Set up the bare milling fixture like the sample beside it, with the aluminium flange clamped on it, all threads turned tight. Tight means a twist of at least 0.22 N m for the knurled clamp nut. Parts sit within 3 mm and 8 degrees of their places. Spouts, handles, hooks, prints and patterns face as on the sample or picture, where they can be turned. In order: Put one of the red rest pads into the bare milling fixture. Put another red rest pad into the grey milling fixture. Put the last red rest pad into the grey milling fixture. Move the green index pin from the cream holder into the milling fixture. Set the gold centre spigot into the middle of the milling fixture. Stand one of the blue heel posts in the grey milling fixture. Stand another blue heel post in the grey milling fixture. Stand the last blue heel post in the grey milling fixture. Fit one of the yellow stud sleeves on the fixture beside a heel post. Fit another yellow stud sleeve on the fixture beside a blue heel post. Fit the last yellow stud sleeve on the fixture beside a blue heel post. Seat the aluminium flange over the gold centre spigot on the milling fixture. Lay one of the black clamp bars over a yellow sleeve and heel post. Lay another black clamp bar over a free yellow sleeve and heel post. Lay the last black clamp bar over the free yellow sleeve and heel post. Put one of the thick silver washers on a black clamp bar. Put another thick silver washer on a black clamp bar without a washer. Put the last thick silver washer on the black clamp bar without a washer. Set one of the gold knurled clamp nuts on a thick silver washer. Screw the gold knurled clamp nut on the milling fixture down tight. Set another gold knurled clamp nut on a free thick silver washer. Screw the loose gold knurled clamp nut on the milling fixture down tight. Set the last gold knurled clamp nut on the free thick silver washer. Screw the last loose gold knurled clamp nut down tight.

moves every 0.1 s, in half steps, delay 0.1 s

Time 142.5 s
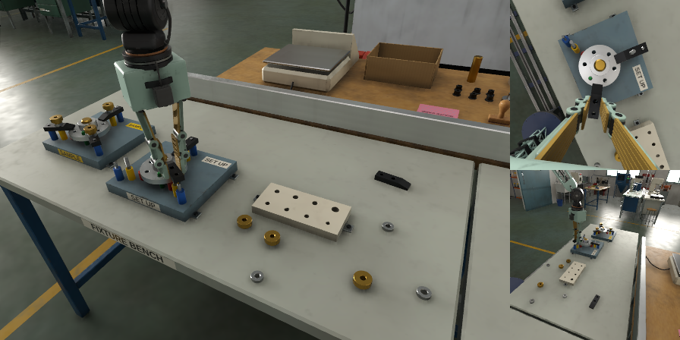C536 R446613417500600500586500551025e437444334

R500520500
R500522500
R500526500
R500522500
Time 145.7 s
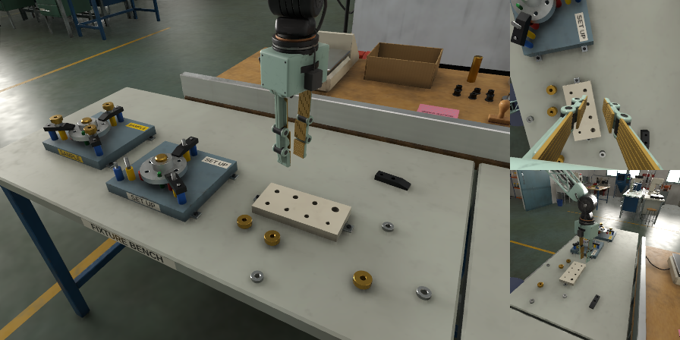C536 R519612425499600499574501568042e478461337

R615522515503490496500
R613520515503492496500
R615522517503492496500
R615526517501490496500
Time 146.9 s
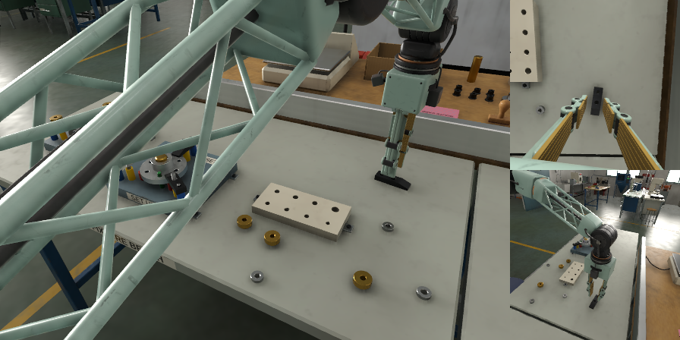C536 R580628433498600499561502579042e515506343

R500508502
hold
hold
hold
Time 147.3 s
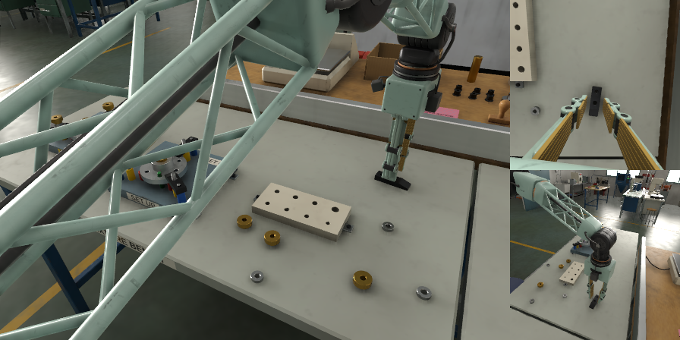C536 R581631433500600500561500579042e515507344

R498506500
R498514502
R500522502
R500526502
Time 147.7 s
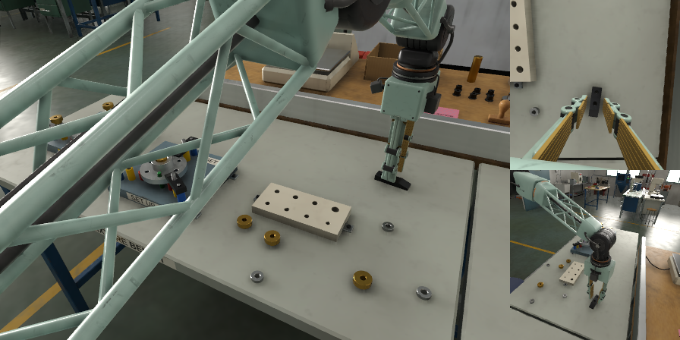C536 R581632433500600500561500579042e515507344

R500524500
R500514500
R500504500
hold
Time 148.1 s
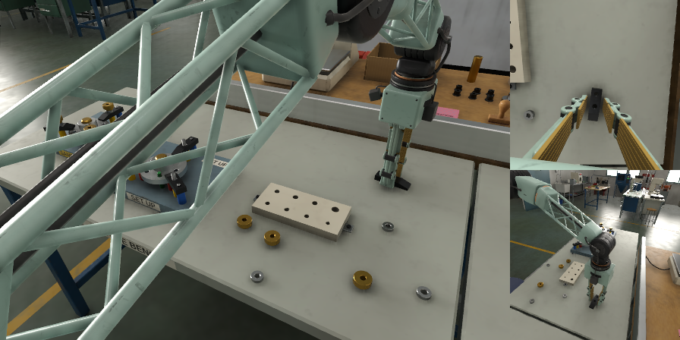C536 R580636433500600500561500579042e515510345

hold
R500500500500500500473
hold
hold
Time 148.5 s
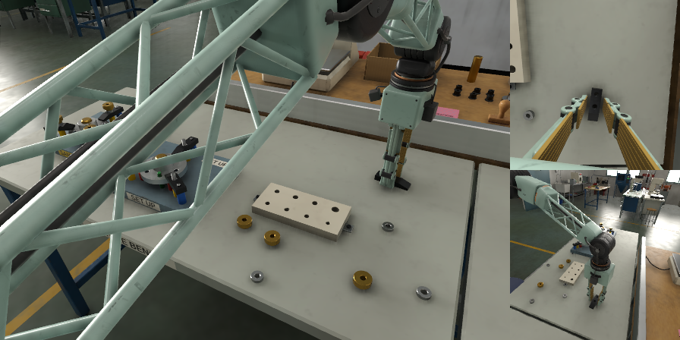C536 R580636433500600500561500579040e515509345

hold
hold
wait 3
R496486499500498500500
R488472500
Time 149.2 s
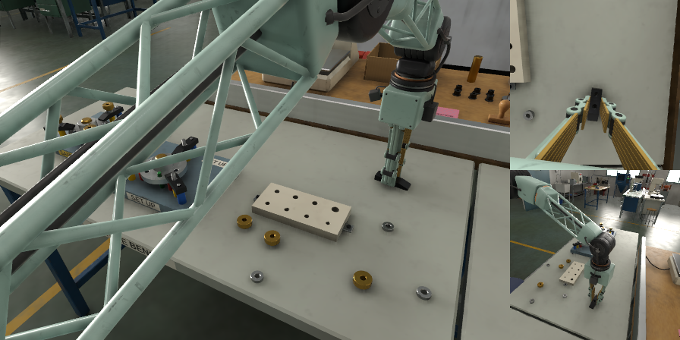C536 R580636433500600500561500579025e515509345

R460458500500494500500
R429458502500492500500
R403460502498490500500
R391460500498488500500
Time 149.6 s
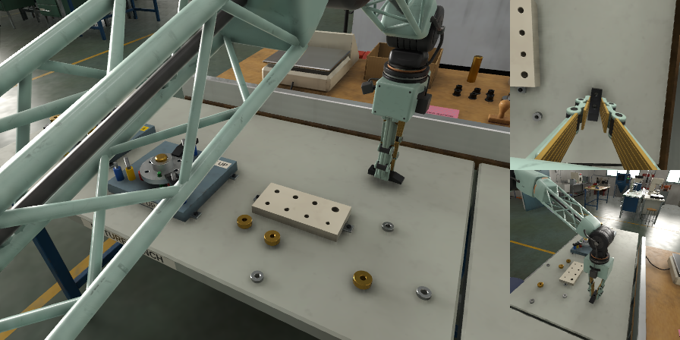C536 R573630434500600501558499581025e511500344

R387468500498486502500
R387468500498488502500
R387472501497488504500
R387474501497488504500
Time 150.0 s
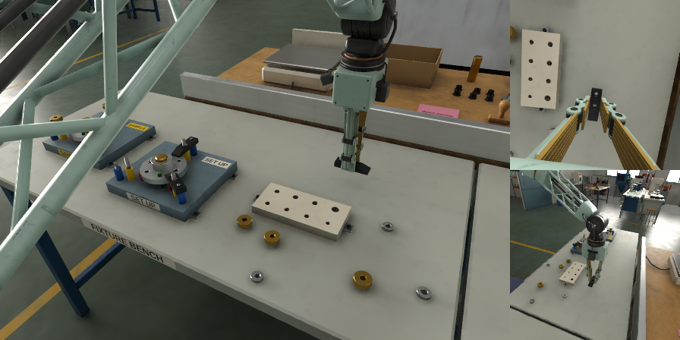C536 R550623434502600502551498586025e496482343

R387474501497486504500
R385476501497486504500
R385478501497488504500
R385478501498488502500
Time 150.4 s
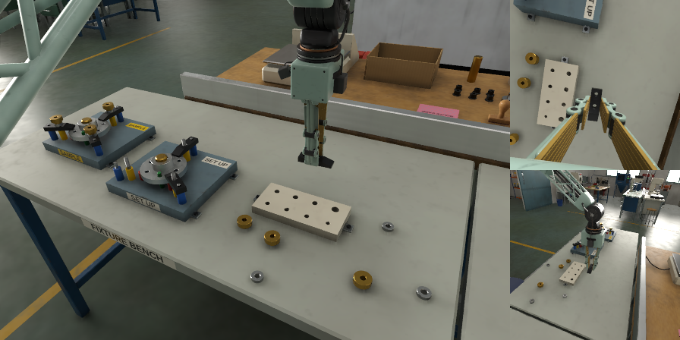C536 R527618434501600501542498591025e483471343

R384478503498486502500
R385478501498486502500
R387482501497488504500
R387480501499488504500
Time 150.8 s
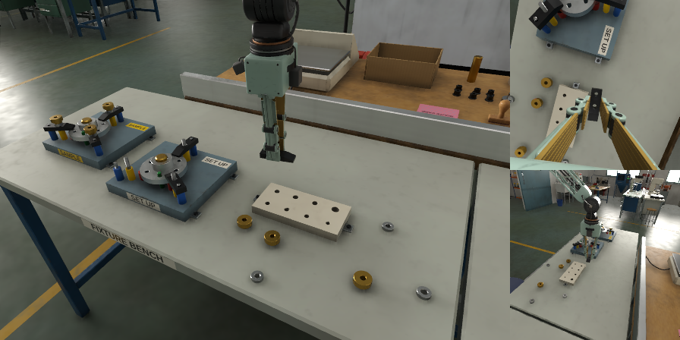C536 R503614435502600501534499594025e469463343

R384482503499488504500
R385482501500486502500
R385484501498486502500
R387484501498488502500
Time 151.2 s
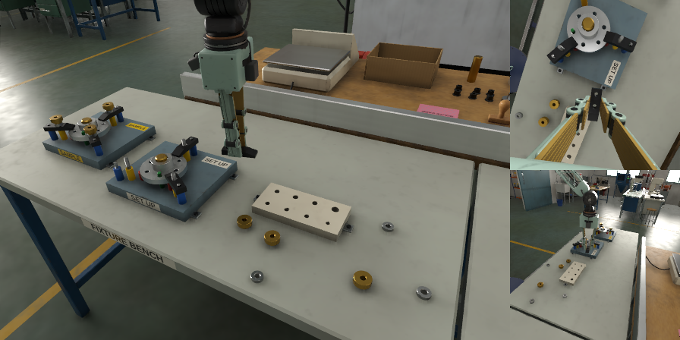C536 R480611435501600501525499597025e455457342

R387484501498488502500
R385486501499488504500
R383488501499486504500
R385488501500486502500
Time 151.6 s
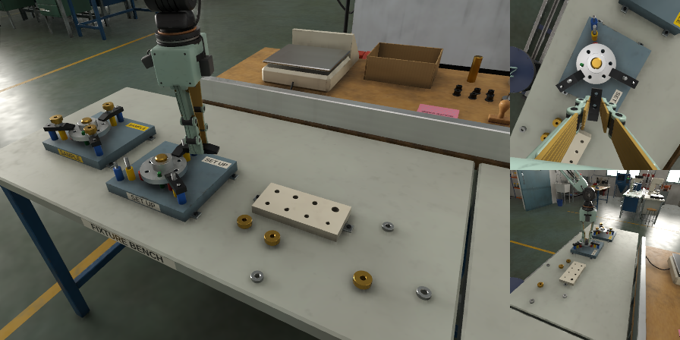C536 R456608436501600500517499599025e441453341

R384488503500488502500
R384490503500488502500
R385494501500488502500
R389500500500488502500
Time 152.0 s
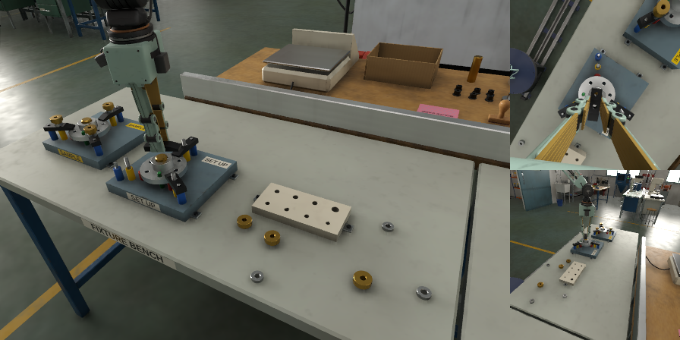C536 R432606436501600500508499600025e428451341

R403506500500488502500
R421514502499490504500
R453518501
R482518501
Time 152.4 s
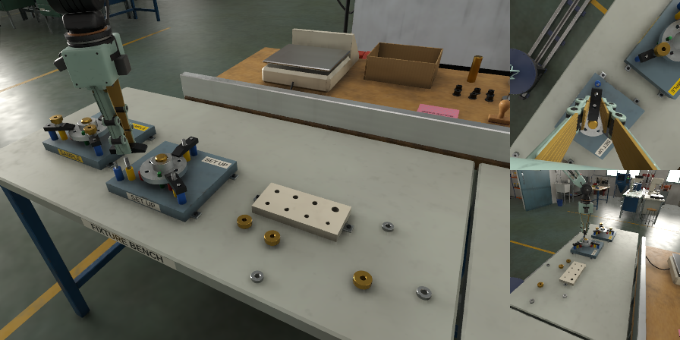C536 R412607437502600500499500600025e416452342

R498514500
hold
hold
hold
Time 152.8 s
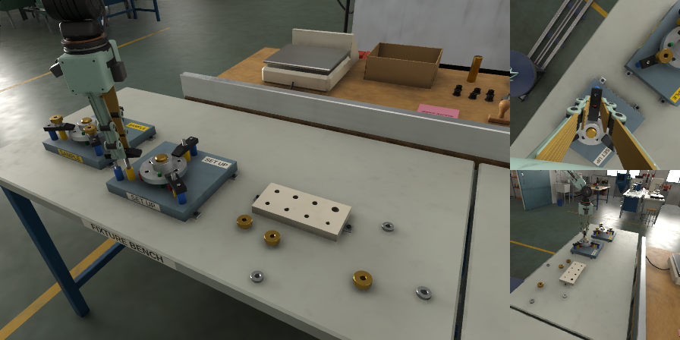C536 R410610437500600500499500600025e416454343

R500500500
hold
R500500500
R502504502
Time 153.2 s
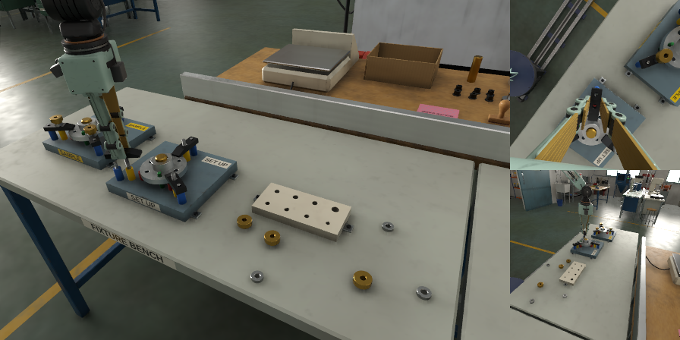C536 R410610437500600500499500600025e416454343

R501510504
R501516504
R500518500
R500520500500498500500
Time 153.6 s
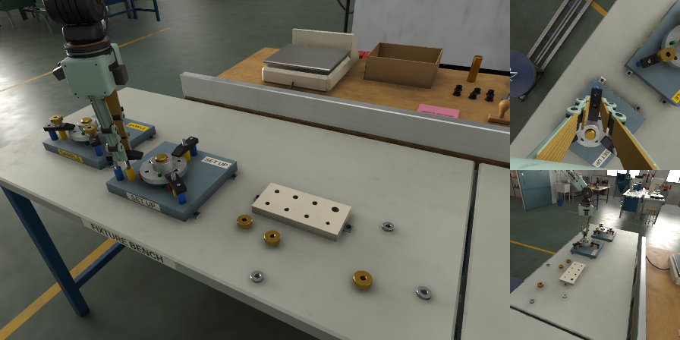C536 R410613437500600500499500600025e416455344

R500522500
R500524500500500500500
R500526500
R500522500
